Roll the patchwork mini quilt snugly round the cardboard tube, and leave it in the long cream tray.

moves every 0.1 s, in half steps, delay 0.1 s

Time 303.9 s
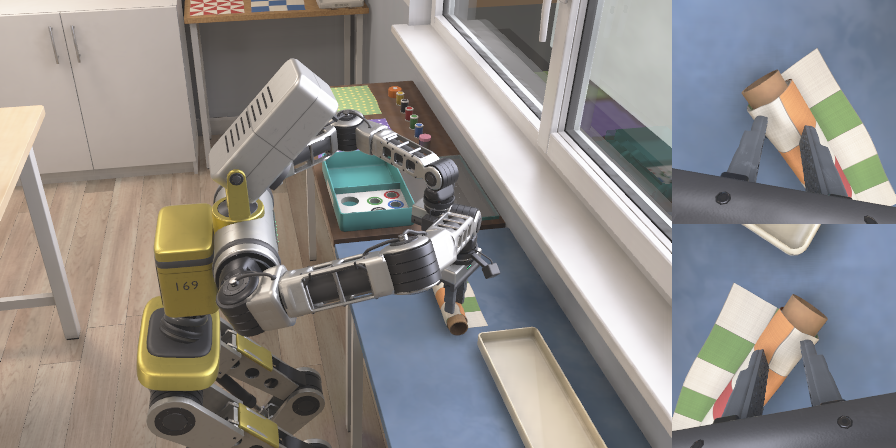C533 R562749551500600500439500421031e527677490 L557749598500600500579500439031e505693648

R554506506 L554502506
R545506503 L544504505
R524506502 L526504503
R508506500
R502506501
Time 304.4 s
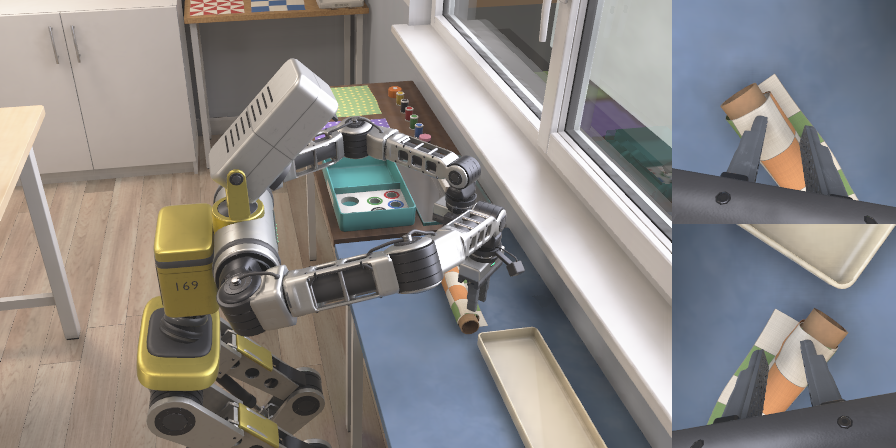C533 R571749552500600500439500421031e529681495 L566749599500600500579500439032e509694642

hold
L499502502
L498490501e497490503
L488482499e491482510
L458484495
R500504500 L434496493
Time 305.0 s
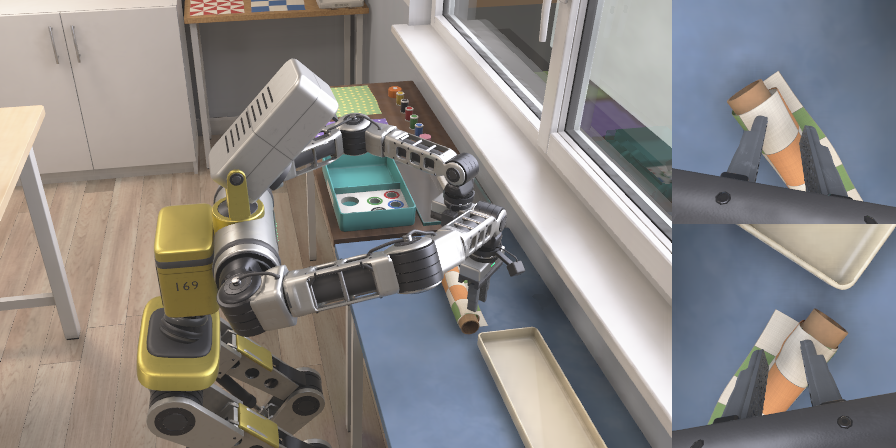C533 R571749552500600500439500421031e529681495 L560747598500600500579500439031e507691645

R496494499 L450512495
R488484499 L478520496
R460486496e490472477 L494516498
R434494493e486468465
R448510495e492484475
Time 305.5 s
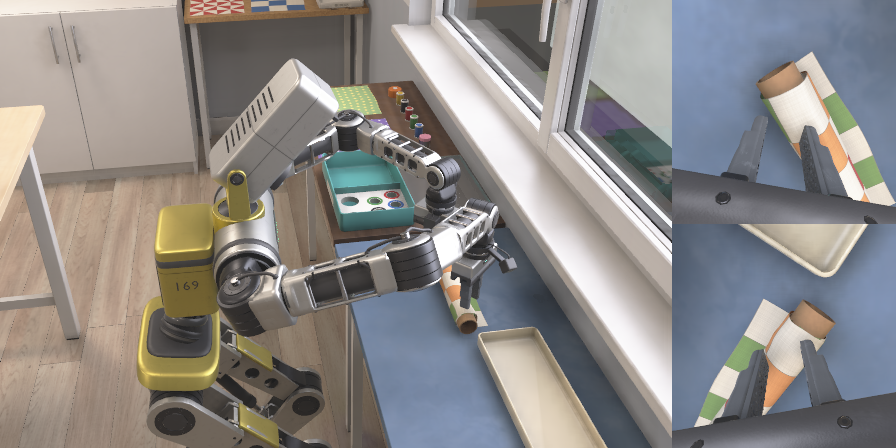C533 R563747551500600500439500421031e527676491 L555749598501600500579499439031e504693649

R480522497 L502504501
R506518500 L512504501
R522506502 L524502502
R538506504 L540502504
R552506505 L554504506
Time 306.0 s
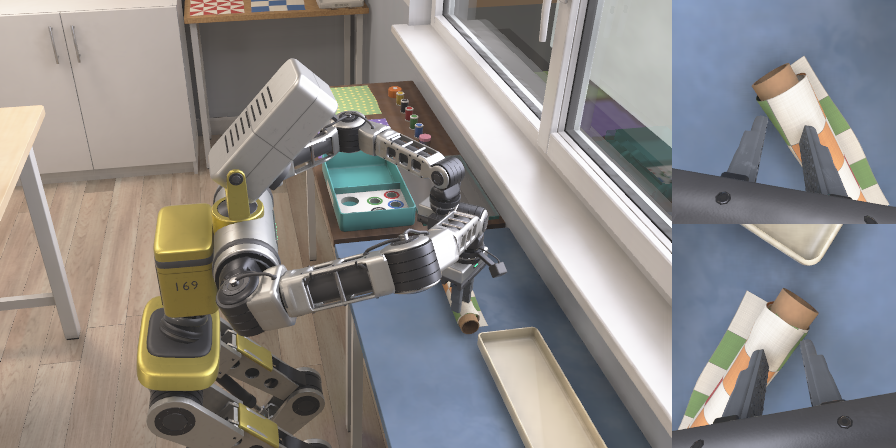C533 R565749551501600500439501421031e527677491 L560749598500600500579500439031e506693647

R561508505 L560504507
R561506505 L561502505
R554506506 L554504506
R544506505 L544502505501500498500
R524508504 L526504503
